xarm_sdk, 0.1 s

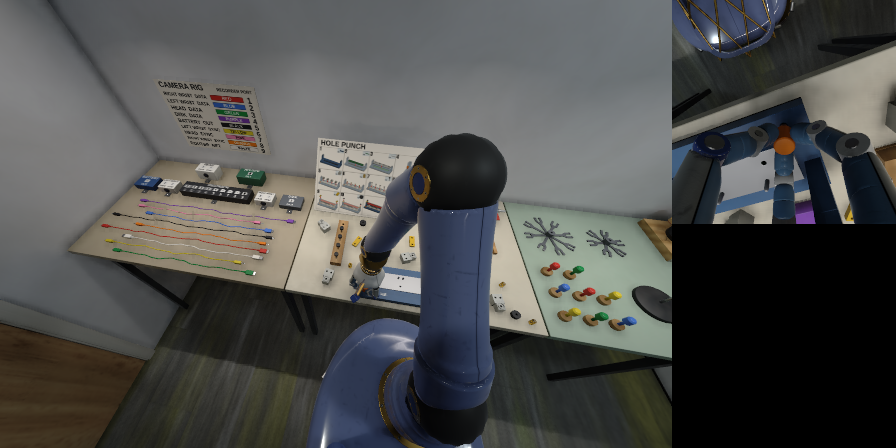R 340 126 53, 1 1 -100, 77 63 2, 14, tips 0 -14 146, 13 8 146, -14 8 146. Base. Camera 14 164 790, 61 11 -79, 18 -98 0
arm.set_servo_cartesian([340.5, 126.3, 52.8, 179.1, 0.2, 129.4])
arm.set_gripper_position(83)
arm.move_thumb(0.0, -14.0, 146.1)
arm.move_index(12.6, 7.7, 146.0)
arm.move_middle(-13.9, 8.1, 146.2)
base.move(0.0, 0.0, 0.0)

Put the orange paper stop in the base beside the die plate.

arm.set_servo_cartesian([340.5, 126.4, 44.5, 179.0, 0.2, 129.4])
arm.set_gripper_position(0)
arm.move_thumb(0.0, -6.0, 143.1)
arm.move_index(3.6, 0.7, 141.0)
arm.move_middle(-1.9, 2.1, 140.2)
base.move(0.1, 0.2, 0.0)
